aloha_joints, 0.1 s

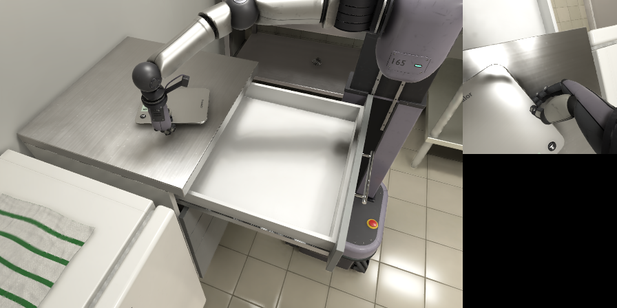R joints 94 75 66 53 -81 -79 -47, 368 -574 167, -62 -28 -74, 67 30 -68, 5, tips 13 35 102, 20 53 106, 8 52 107, -8 36 47. Torso joints 793. Camera 899 -112 810, -57 -29 -77, -40 91 -4
[1.643, 1.308, 1.152, 0.920, -1.417, -1.373, -0.825, 0.06, 0.013, 0.035, 0.102, 0.020, 0.053, 0.106, 0.008, 0.052, 0.107, -0.008, 0.036, 0.047, 0.793]

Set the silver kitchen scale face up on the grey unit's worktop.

[1.661, 1.404, 1.183, 0.993, -1.352, -1.300, -0.866, 0.13, 0.013, 0.031, 0.102, 0.019, 0.056, 0.105, 0.008, 0.055, 0.106, -0.008, 0.036, 0.047, 0.793]
